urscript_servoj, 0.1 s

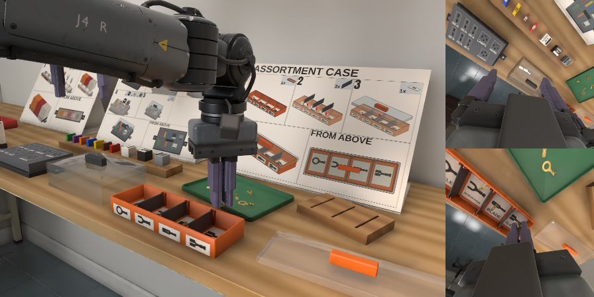R joints -21 -5 16 108 -7 -85 -51, 292 -319 68, 1 -1 -100, 66 -75 1, 8. L joints 5 3 -27 103 16 -108 32, 418 100 193, 0 0 -100, 34 -94 0, 94. Torso joints 678. Base. Camera -142 -516 281, 88 40 -27, 42 -91 2
servoj([-0.3675, -0.0931, 0.2758, 1.8779, -0.1198, -1.4915, -0.8920]) # right
rq_move(233) # right
servoj([0.0940, 0.0455, -0.4787, 1.8058, 0.2810, -1.8805, 0.5503]) # left
rq_move(0) # left
set_torso([0.678])
set_base([0.000, 0.000, 0.0000])

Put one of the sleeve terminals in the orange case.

servoj([-0.3799, -0.0913, 0.2787, 1.8127, -0.1348, -1.4233, -0.9081]) # right
rq_move(255) # right
servoj([0.0941, 0.0462, -0.4797, 1.8062, 0.2811, -1.8798, 0.5512]) # left
